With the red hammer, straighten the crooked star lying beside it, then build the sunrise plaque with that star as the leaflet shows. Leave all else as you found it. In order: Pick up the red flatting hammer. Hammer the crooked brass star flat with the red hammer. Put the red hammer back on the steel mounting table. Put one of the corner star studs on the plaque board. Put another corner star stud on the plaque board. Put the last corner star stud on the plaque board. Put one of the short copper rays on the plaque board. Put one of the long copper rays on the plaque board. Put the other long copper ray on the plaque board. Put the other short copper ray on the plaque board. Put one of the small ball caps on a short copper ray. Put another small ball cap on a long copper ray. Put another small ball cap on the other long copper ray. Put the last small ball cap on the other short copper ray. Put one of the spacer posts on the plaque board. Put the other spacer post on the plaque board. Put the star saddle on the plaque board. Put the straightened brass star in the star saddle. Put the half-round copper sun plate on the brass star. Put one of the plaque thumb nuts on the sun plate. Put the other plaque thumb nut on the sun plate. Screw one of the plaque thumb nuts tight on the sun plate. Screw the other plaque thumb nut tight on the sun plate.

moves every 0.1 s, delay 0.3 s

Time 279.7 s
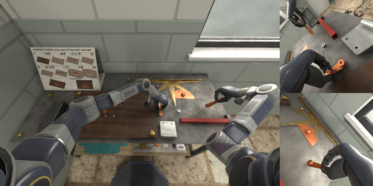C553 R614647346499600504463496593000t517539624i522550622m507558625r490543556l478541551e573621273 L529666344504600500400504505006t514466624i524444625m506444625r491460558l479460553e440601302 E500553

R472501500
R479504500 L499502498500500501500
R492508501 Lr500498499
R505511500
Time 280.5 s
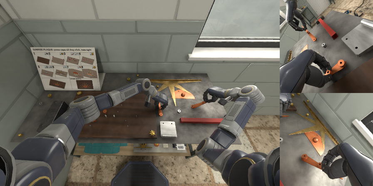C553 R600651347499600504463496593000t517543623i522552623m506548619r490543556l478541551e566626268 L529666344504600500400504505007t514466625i524444626m506444625r490457556l478458551e441601303 E500553

Rt499500502i501497501m501502504
Rt500505498i500497499m500499500r500500502
Rt501514495i498493497m499494497r500501498l500500498 L499499499500500500500
Rt502521492i497490496m499490495r500500497
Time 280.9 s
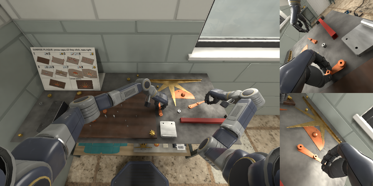C553 R604656347498600504463496593000t516541624i524553625m506552625r490540565l479539558e567625269 L529666344504600500400504505007t514466625i524444626m506444625r490457556l478458551e441601303 E500553

Rt502520492r500500497l501500497
Rr500500497l501501498 Li497513494
Rt501514494i498492497m499493497r500500497l501501498
Rt501513495m499494497r500500497l500500498
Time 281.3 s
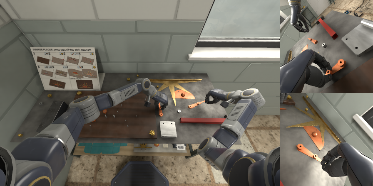C553 R604656347499600504463496593000t515545624i523551626m506550625r490540564l479539557e567625269 L529666344504600499400504505007t515466625i524444626m506444625r490457556l478458551e440601302 E500553

Rt501512495r500500497l500500498
Ri498493497r500501498
R497499500500502500500t501511495i498494497m499495497 L499495499
R492499503500507500500t500501498i500503500m500503499r500500502l500500502 L498485499
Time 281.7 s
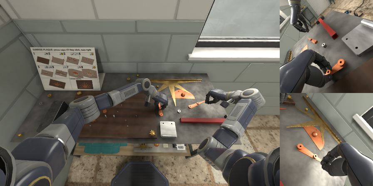C553 R604656347499600504463496593000t516544624i524551626m507550625r490540560l479540554e567625269 L529666344504600500400504505007t515466625i525444626m506444625r490457556l478458551e440601302 E500553

R486499506500512500500t499488500i502512500m501512500 L491473499500501500500
R481498508500517500500t499481501i501514501m501517501r500500506l500499505 L475464500500504499500
R480498508500518500500i500514500m500514501 L460462500499507499500e467490502
R483498507500515500500m499508501r500500504l500499504 L449467501499510499500e464490499
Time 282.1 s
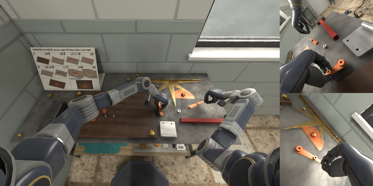C553 R601656349499600504472496596000t516542623i524555625m507554624r490540561l478540555e564627267 L527660344504600500400504506006t515466625i525444626m506444625r490457556l478458551e437599303 E500553

R489498505500510500500m499503500 L442477500498511499500e465494494
L439488501498511499500e469498491
L437497501498512499500e473499490
L437502500498512499500e476499490
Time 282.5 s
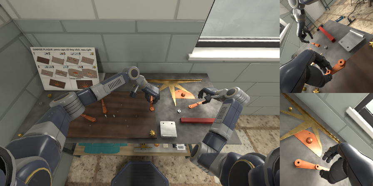C553 R595655352499600504494496600028t515525624i524569626m507568625r490540566l478539560e559629264 L507646344505600498402506519006t515466625i525444626m506444625r490457556l478458551e422596302 E500553

L439506501498512499500i496515494e481498492
L444512501498511499500e487498494
L454515500498509500500
L467514499498506500500
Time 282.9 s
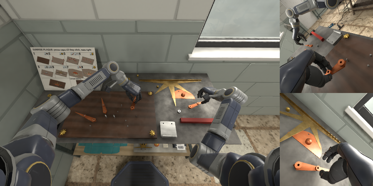C553 R595655352499600504495496600029t515525625i524569626m507568625r490540566l478539560e559629264 L480647345507600495407508535006t515466625i525444626m506444625r490457556l478458551e410596297 E500553

L480509499499504500500
L491503500
hold
L500499499
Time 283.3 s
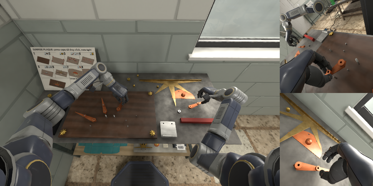C553 R595655352499600504495496600029t515525625i524569626m507568625r490540566l478539560e559629264 L465653345507599493411510545006t515466625i525444626m506444625r490457556l478458551e408596295 E500553

hold
L500501499501500500500
L500503499503499498500
L500504499504498497500
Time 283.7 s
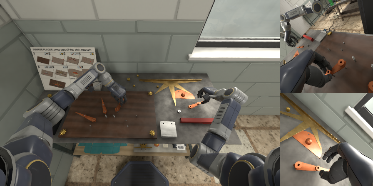C553 R595655352499600504495496600029t515525625i524569626m507568625r490540566l478539560e559629264 L465653345507600493411509545006t515466625i525444626m506444625r490457556l478458551e408596295 E500553

L499503499503498498500
L500502499
L500502499
L500503499
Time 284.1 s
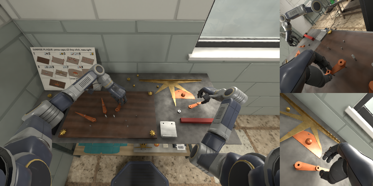C553 R595655352499600504495496600029t515525625i524569626m507568625r490540566l478539560e559629264 L465655345510600497410510543006t515466625i525444626m506444625r490457556l478458551e407598293 E500553

L500503499
L499502498
L499502498
L500502499
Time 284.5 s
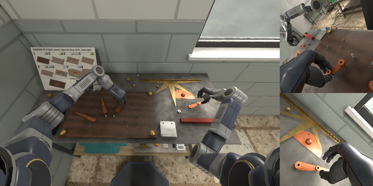C553 R595655352499600504495496600029t515525625i524569626m507568625r490540566l478539560e559629264 L465656345510600497410510543006t515466625i525444626m506444625r490457556l478458551e407599293 E500553

hold
hold
hold
L498500499500502500500t505479493i495516493m500509496
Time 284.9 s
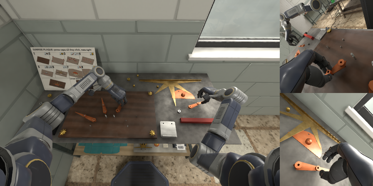C553 R595655352499600504495496600029t515525625i524569626m507568625r490540566l478539560e559629264 L465657345510599497410510543006t515466624i525444626m506444625r490457556l478458551e407599293 E500553

L498501499500503500500
L498502499
L498503499
L498503499i499516494m500507497
